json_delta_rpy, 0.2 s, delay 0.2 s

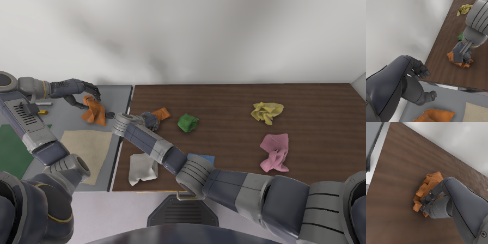R 486 175 817, 0 0 -100, 91 -41 0, 0, tips 15 40 125, 22 51 126, 8 51 125, -13 47 122, -28 49 109. L 495 372 1001, 15 -19 -97, -61 75 -25, 40, tips 15 -19 125, 21 -74 126, 4 -75 125, -12 -75 122, -28 -77 109. Base. Head 0 57. Camera 103 3 1471, 54 0 -84, 0 -100 0

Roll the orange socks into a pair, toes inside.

{"right": {"position": {"x": 0.1, "y": -0.1, "z": 6.4}, "rotation": {"roll": 0.0, "pitch": -0.3, "yaw": 0.0}}}
